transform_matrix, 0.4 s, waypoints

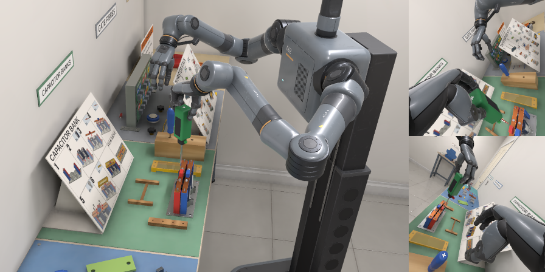R 501 -266 301, 11 18 -98, 56 80 21, 59, tips 17 9 124, 27 84 125, 6 84 125, -13 40 66. L 481 -8 327, 9 -12 -99, -48 86 -14, 36, tips 16 -20 123, 26 -72 124, 6 -72 124, -14 -43 56. Base. Camera 799 1281 1056, -25 -82 -52, -97 25 6
right matrix: -0.824 0.556 0.110 0.501 0.567 0.804 0.181 -0.266 0.012 0.211 -0.977 0.301; gripper: 0.059; thumb: 0.017 0.009 0.124; index: 0.027 0.084 0.125; middle: 0.006 0.084 0.125; ring: -0.013 0.040 0.066
left matrix: -0.872 -0.482 0.085 0.481 -0.489 0.864 -0.117 -0.008 -0.018 -0.143 -0.989 0.327; gripper: 0.036; thumb: 0.016 -0.020 0.123; index: 0.026 -0.072 0.124; middle: 0.006 -0.072 0.124; ring: -0.014 -0.043 0.056
base: 0.000 0.000 0.000

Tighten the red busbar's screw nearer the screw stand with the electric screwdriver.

right matrix: -0.824 0.556 0.110 0.501 0.567 0.804 0.180 -0.266 0.012 0.211 -0.977 0.301; thumb: 0.017 0.008 0.123; index: 0.027 0.085 0.125
left matrix: -0.933 -0.354 0.064 0.493 -0.360 0.924 -0.127 0.028 -0.014 -0.142 -0.990 0.324; gripper: 0.020; thumb: 0.022 -0.065 0.104; index: 0.025 -0.049 0.118; middle: 0.006 -0.051 0.117; ring: -0.013 -0.043 0.056
